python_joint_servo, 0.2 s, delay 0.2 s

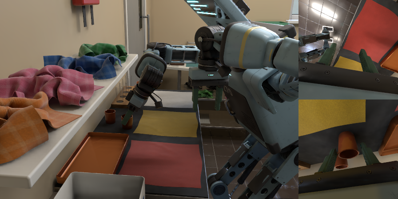R joints 123 6 -97 88 -115 89 -78, 574 10 43, 48 -16 -86, 31 95 0, 60. L joints -7 114 63 131 120 -95 -34, 345 292 188, 0 1 -100, 100 -9 0, 59. Torso joints 386. Base. Camera 645 1041 498, -15 -93 -34, -99 16 -1
right.servo_j([2.150, 0.101, -1.699, 1.538, -2.003, 1.554, -1.359])
right.gripper.move(0.060)
left.servo_j([-0.129, 1.994, 1.100, 2.278, 2.100, -1.657, -0.597])
left.gripper.move(0.059)
torso.move(0.386)
base.move(0.000, 0.000, 0.000)

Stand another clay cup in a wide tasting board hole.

right.servo_j([2.150, 0.102, -1.699, 1.539, -2.003, 1.554, -1.360])
right.gripper.move(0.048)
